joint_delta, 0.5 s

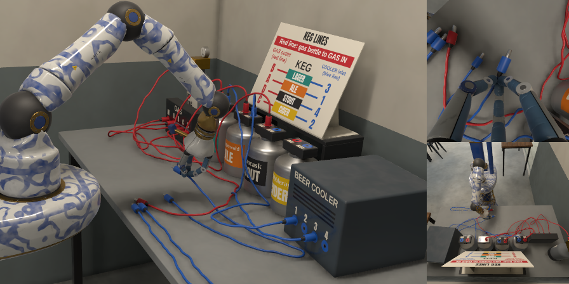R joints -25 50 -26 94 54 58 -48, 534 152 849, -10 39 -91, 96 27 1, 1, tips 0 -10 148, 6 5 148, -5 6 147. Torso joints 544. Base. Camera -122 -1206 1478, 45 83 -33, 89 -46 6

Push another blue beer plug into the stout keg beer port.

R496502504500503495506499t500508496i492494495m505495497 B500500500
